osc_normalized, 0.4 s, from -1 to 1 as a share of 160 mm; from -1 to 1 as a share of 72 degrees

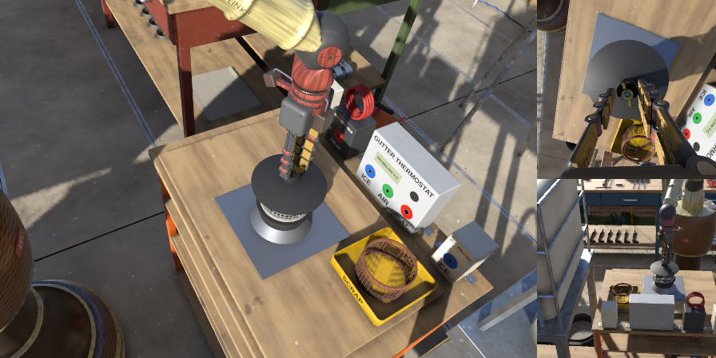R 760 -12 977, 0 0 -100, 80 61 0, 36. Camera 527 -495 1580, 22 59 -78, 97 -24 10

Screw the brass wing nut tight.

[0.003, 0.003, 0.107, 0.001, -0.004, 0.000, 0.45]
